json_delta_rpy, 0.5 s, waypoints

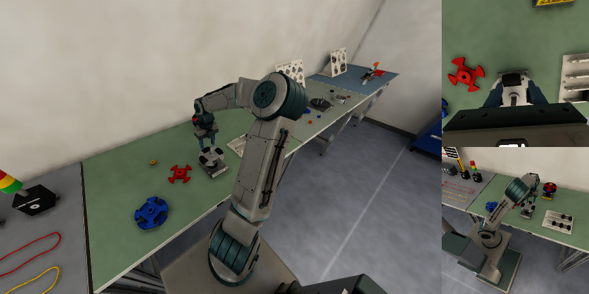R 484 -185 116, 1 0 -100, -3 -100 0, 54. Base. Camera -10 100 633, 58 -44 -69, -60 -80 0

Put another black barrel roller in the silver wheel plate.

{"arm": {"position": {"x": -43.2, "y": -102.1, "z": 0.2}, "rotation": {"roll": 0.2, "pitch": -0.1, "yaw": -35.2}}}
